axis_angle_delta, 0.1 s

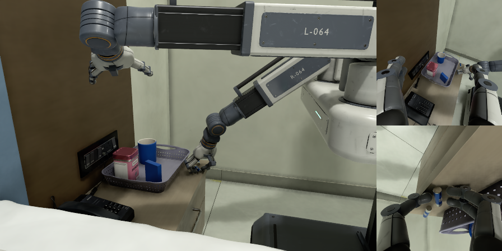R 515 -195 4, 33 -26 -91, 76 64 9, 25, tips 0 -21 130, 12 20 130, -12 21 131. L 648 141 426, 32 -84 -45, -92 -38 6, 126, tips 0 75 145, 12 -74 147, -12 -74 147. Camera 280 801 507, 25 -92 -29, -96 -27 0

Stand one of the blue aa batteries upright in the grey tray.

right position: 0.0 0.0 -0.1; rotation: -0.82 0.56 -0.04 0.1; gripper: 1.7; thumb: 0.0 0.4 0.0; index: 0.0 -0.4 0.1; middle: 0.0 -0.5 0.0
left position: 0.0 0.0 0.0
